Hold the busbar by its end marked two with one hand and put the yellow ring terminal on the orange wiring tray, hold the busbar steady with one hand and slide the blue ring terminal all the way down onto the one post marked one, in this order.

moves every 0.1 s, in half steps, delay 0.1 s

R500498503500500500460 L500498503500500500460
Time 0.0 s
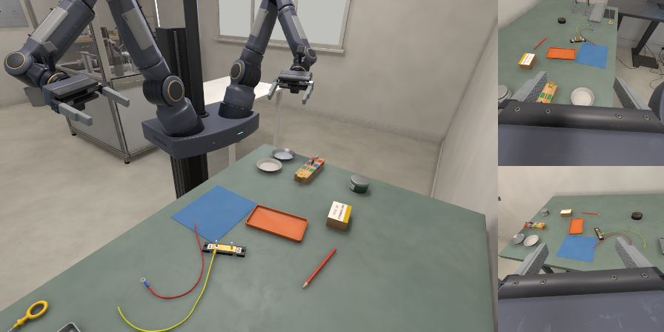C532 R420555401589534470466505406110e406484464 L534566466462542418410502543110e531485562

R506500500500500503460 L497500497501500498460
R517502496501498508460 L491500492501502498460
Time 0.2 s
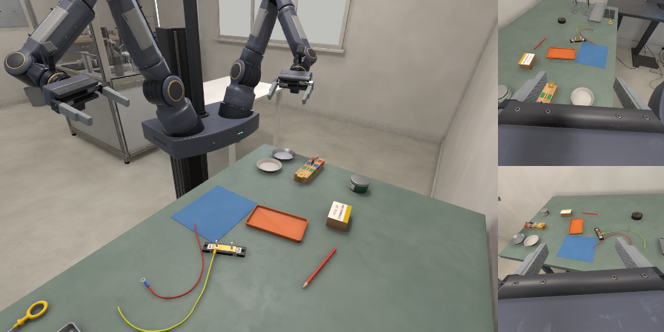C532 R420555401589535470466505406110e407484464 L534566466462542418410502543106e530485562

R537508488501496517500 L483504483503504497460
R562514477502496525460 L477508472507506495460
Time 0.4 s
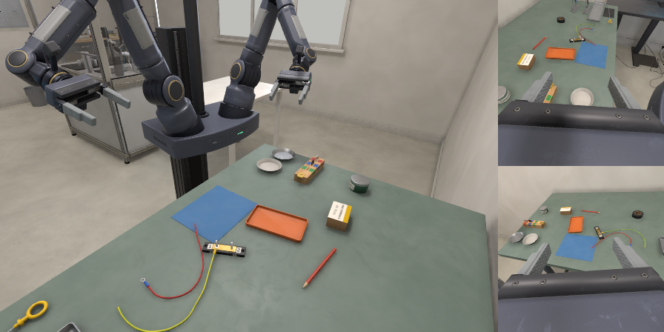C532 R422555400588538471467504406095e407484465 L533566464461543418410502544084e531485562

R579526468503496530460 L465516461508508494465
R585534460505496531469 L457522455507508495500
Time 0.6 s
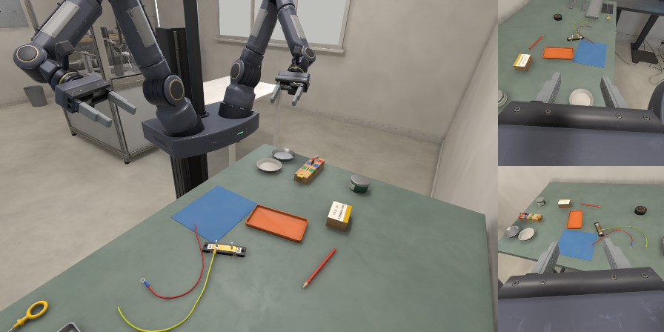C532 R432558396583549474469502405059e408483469 L529568460460547421412503547050e532485558

R589544456503494530500 L453528448507506495500
R588548454502494528500 L451530447508506494500
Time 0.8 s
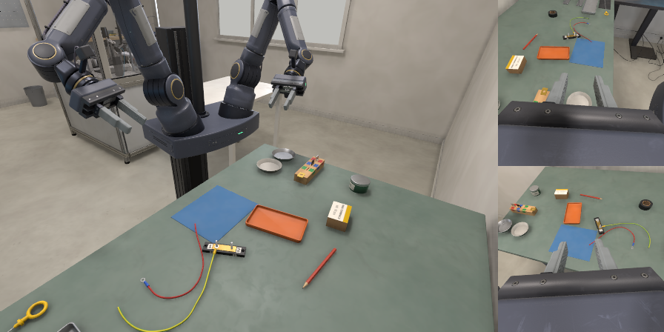C532 R441563391577559476471500404042e408483467 L524571454458549424413503549042e534486552

R585552455503496527500 L450532448507506495500
R583554453505496525500 L448534450507506495500
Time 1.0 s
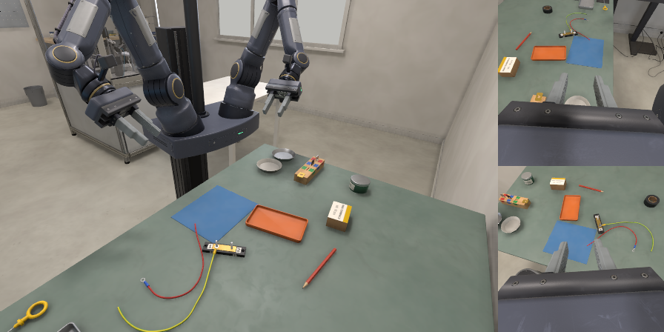C532 R451569386572567479473499404042e406485462 L518574448458552426414503552042e535487545

R579554455504496522500 L451536452507506495500
R582556455503496524500 L451536452505506497500
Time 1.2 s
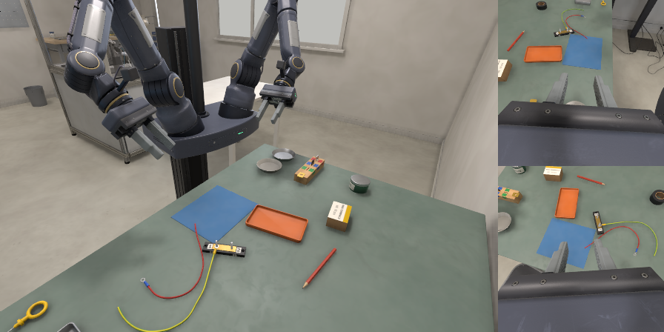C532 R457573382568571481475498403042e406486458 L514577444457555428415503553042e536488542

R579558455503496524500 L453538454505504497500
R579560455504496522500 L451538452505504497500
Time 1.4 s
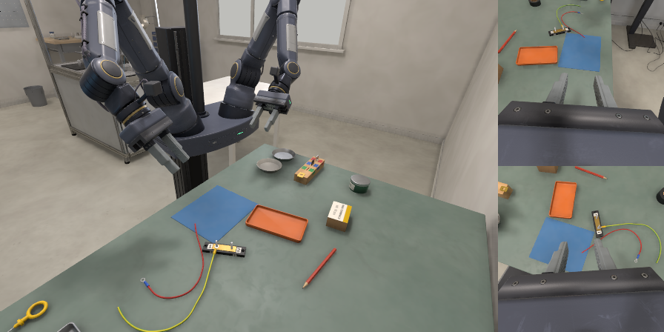C532 R466580377561577483476498403042e407489450 L509582438456557430417503555042e536490534

R575564454504496522500 L453538454505506497500
R574566455504496522500 L454538455505506497500
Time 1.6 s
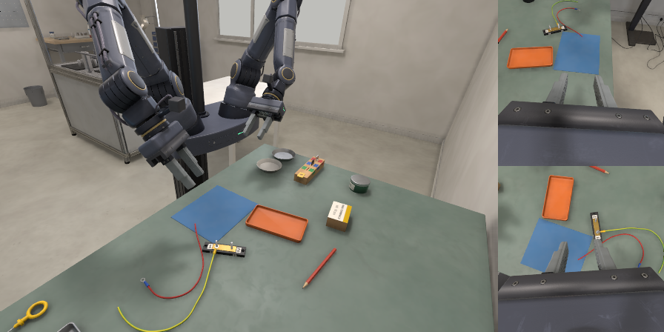C532 R476588370553583487479498402042e414496436 L502587432455559433418503557042e536494523

R571566456506496524500 L456540456505504497500
R569568457507494525500 L456540456504504498500
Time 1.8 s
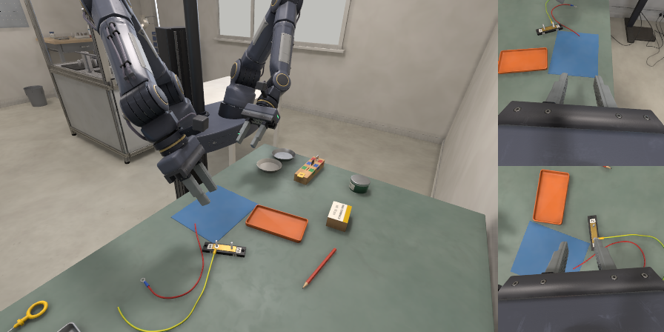C532 R484595365546588490481499402042e422501427 L497592426455561435419502559042e535497516

R564568460504494522500e585566439 L459536462504504498500
R558566463503496518500 L467530468504504498500
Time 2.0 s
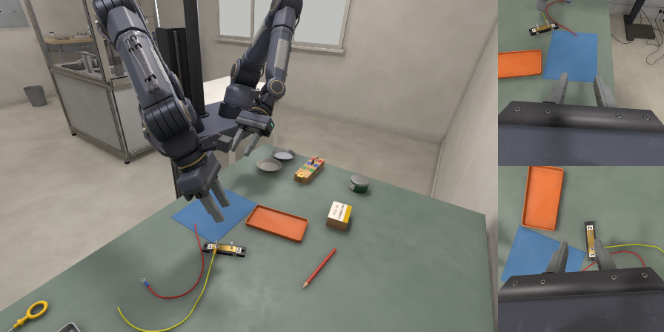C532 R491603360539592493483500401042e432508421 L493596422454563437420502560042e533500509

R543552472502498513500 L474522478504502498500
R530536481 L483514486
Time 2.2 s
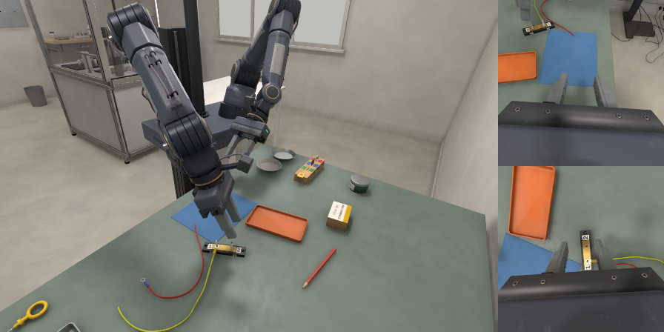C532 R497610356534594495484500401042e439515416 L490599419454564439421501561042e531502505

R515520489 L491506495
hold
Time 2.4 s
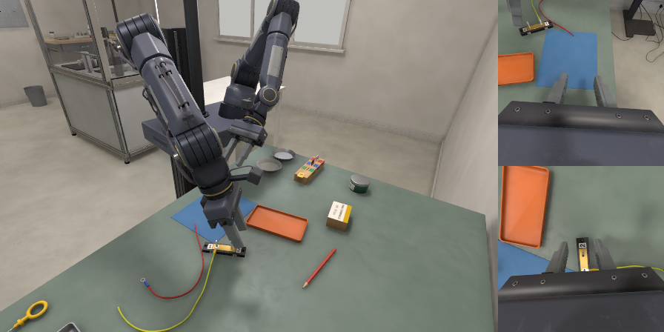C532 R498612355533594495484500401042e441518415 L489600418454564439421501561042e530503504

L499498502
hold
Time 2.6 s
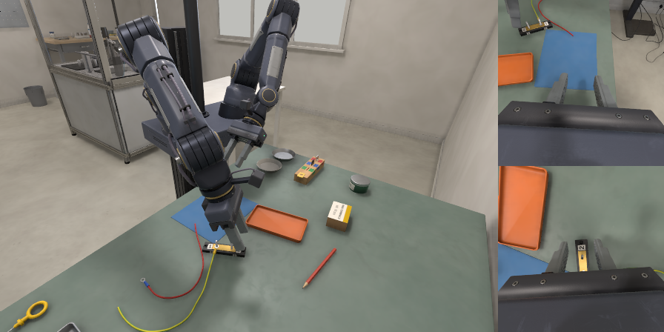C532 R498612355534594495484500401042e441518415 L489600418454564439421501561042e530503504

L500500503
hold
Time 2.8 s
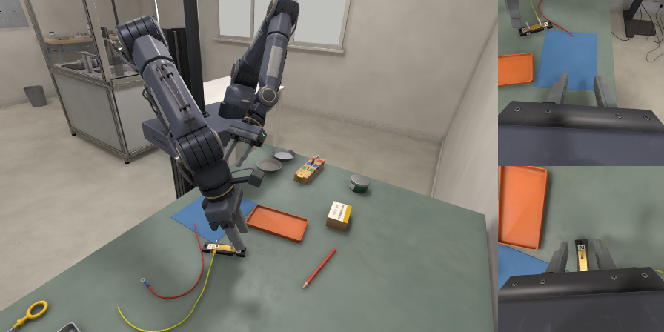C532 R498612355534594495484500401042e441518415 L489600418454564439421501561042e530503504

hold
R499496504
hold
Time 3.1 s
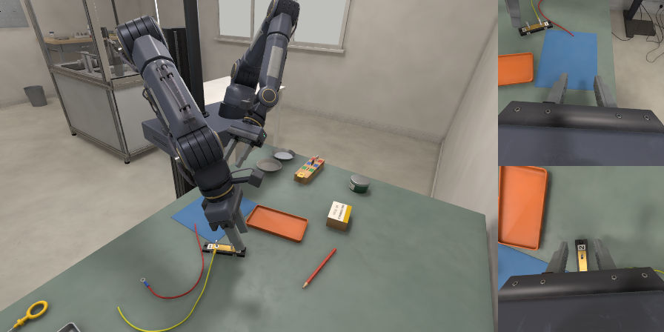C532 R498612354534594495484500401042e441518415 L489600418454564439421501561042e530503504

hold
L500498503
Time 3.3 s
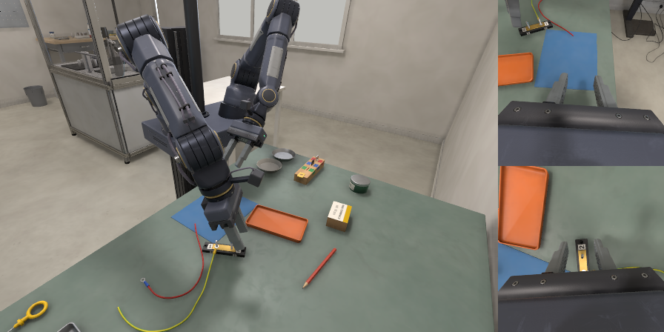C532 R498612355534594495484500401042e441517415 L489600418454564439421501561042e530503504

hold
R502500504
R502510504
R503522503
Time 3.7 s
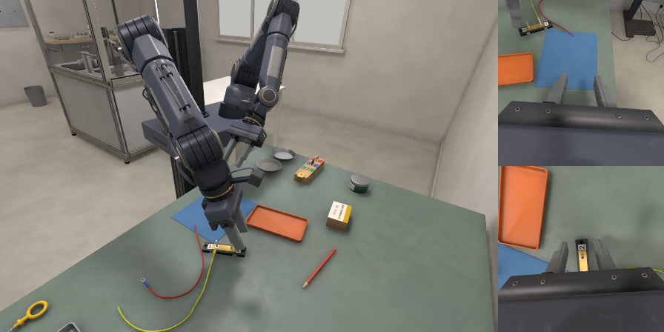C532 R499613355534594495484500401042e441518415 L489600418454564439421501561042e530503504

R504532501
R504534501500502500500
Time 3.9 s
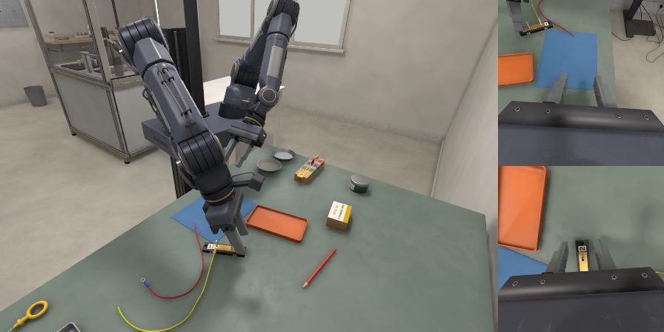C532 R499617355534594495484500401042e442520414 L489600418454564439421501561042e530503504

R503530503
R502520501
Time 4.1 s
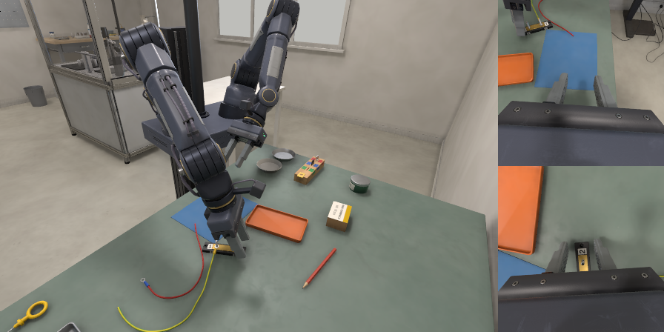C532 R499620355534594495484500401042e442521413 L489600418454564439421501561042e530503504

hold
R500500503
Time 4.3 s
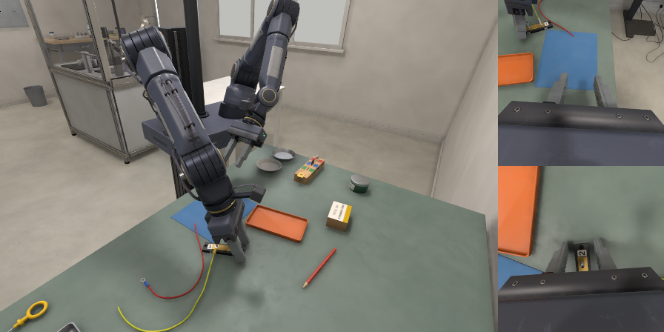C532 R499622355534594495484500401042e443523412 L489600418454564439421501561042e530503504

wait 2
R502498501500500500460
R500498503500500500460
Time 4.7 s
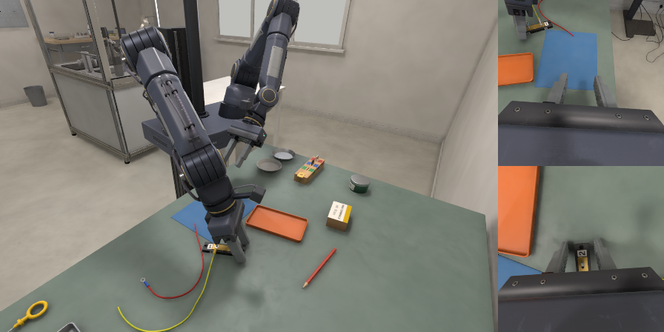C532 R499622355534594494484500401042e443523412 L489600418454564439421501561042e530503504

R500498503500500500460
hold
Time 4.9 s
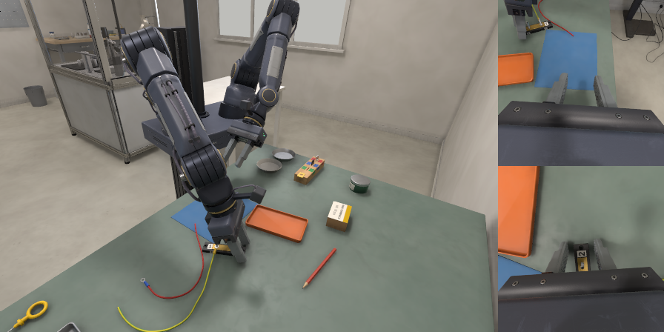C532 R499622355534594495484500401037e443523412 L489600418454564439421501561042e530503504

R500498503500500500471
hold
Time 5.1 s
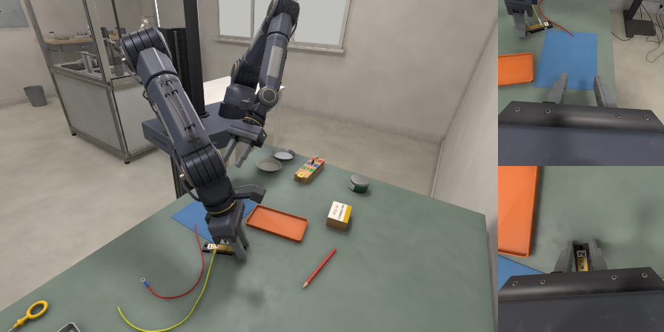C532 R499622355534594495484500401024e443523412 L489600418454564439421501561042e530503504

R500494503
R503480503500496500500
R507462501498490499500
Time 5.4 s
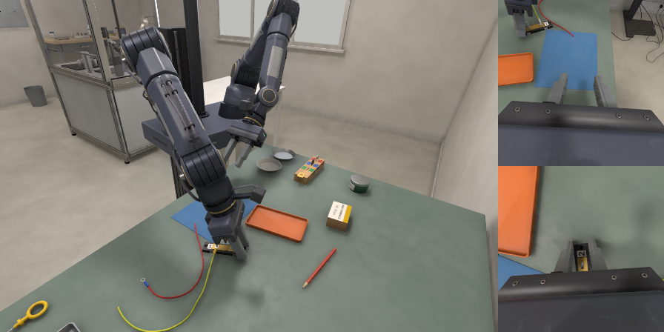C532 R500621355534594495484500401024e443522412 L489600418454564439421501561042e530503504

R513434503500480500500
R518416507500472500500
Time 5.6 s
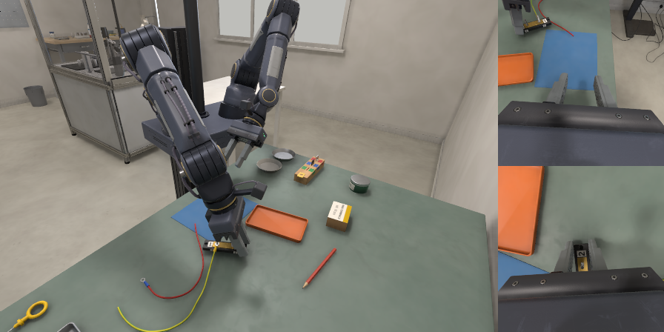C532 R500618354534594495487500401024e443522413 L489600418454564439421501561042e530503504

R517410514499466502500
R510414525499462502500
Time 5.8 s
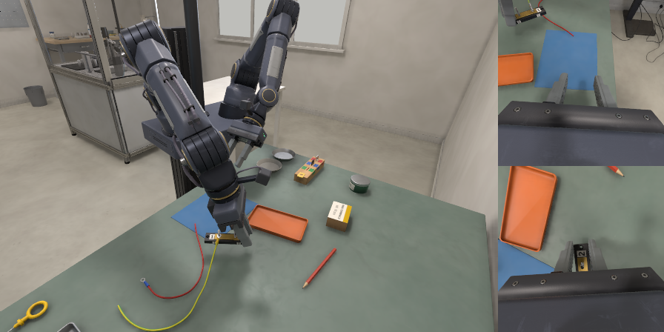C532 R502607355534594500500500400024e442518415 L489600418454564439421501561042e530503504

R505420536500460500500
R499432544500460500500
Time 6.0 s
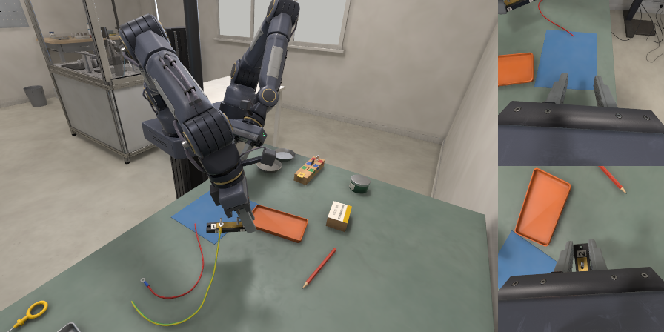C532 R504598358534594504515499401024e441515417 L489600418454564439421501561042e530503504

R491448550500460500500e480478511
R484458558502460501500e474478512
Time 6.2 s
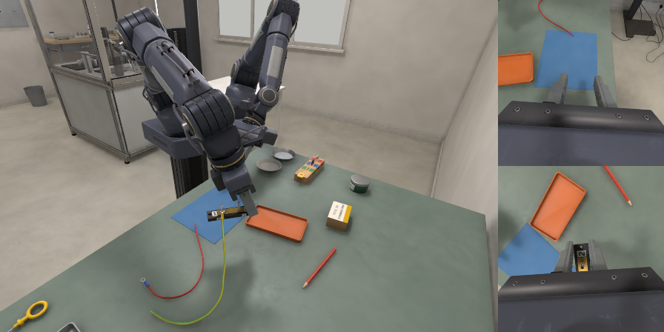C532 R503592363533594509529499404024e439512419 L489600418454564439421501561042e530503504

R476470564502460501500e473474516
R472480569500460500500
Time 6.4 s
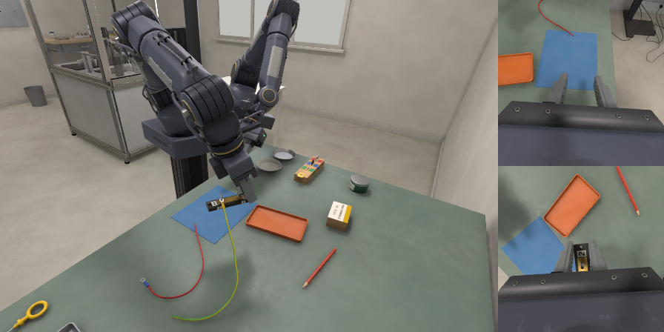C532 R501588369531594514543500410024e436509420 L489600418454564439421501561042e530503503

R467494572500460500500
R462508573502462501500
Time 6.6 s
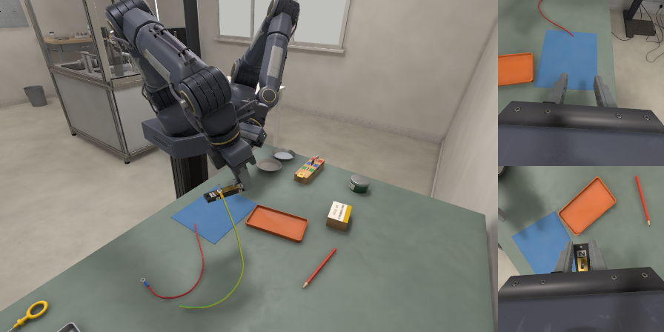C532 R499587374529594517553500415024e434507422 L489600418454564439421501561042e530503503

R458522575502462501500
R456536578500464500500
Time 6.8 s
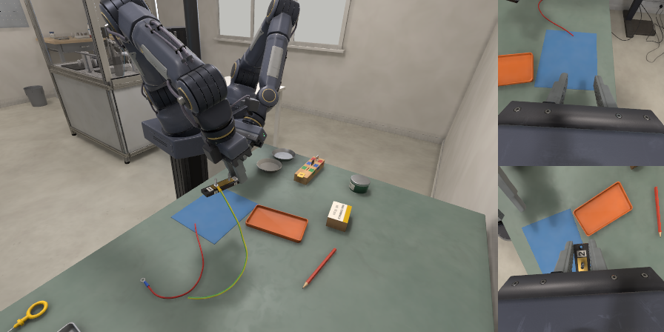C532 R495588381526594522564500423024e431504424 L489600418454564439421501561042e530503503

R454554577500476500500
R455570572500488500500
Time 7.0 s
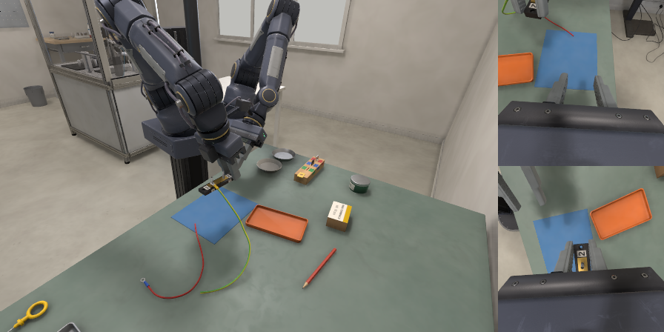C532 R491591389523594525574500433024e428502426 L489600418454564439421501561042e530503503

R460580561
R465582552
